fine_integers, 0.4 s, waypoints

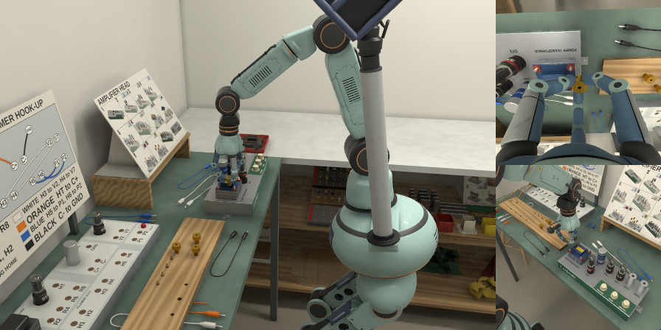R 371 110 997, 0 1 -100, 43 90 1, 17, tips 0 -14 146, 14 8 145, -17 10 146. Base. Camera -87 1375 1668, 27 -86 -42, -96 -29 -1
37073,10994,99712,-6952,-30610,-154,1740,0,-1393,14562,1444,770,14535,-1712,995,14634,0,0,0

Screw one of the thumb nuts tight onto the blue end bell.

37081,3397,99456,-7101,-30649,-74,257,0,-303,14018,44,270,13835,-135,57,13789,9,-2,0
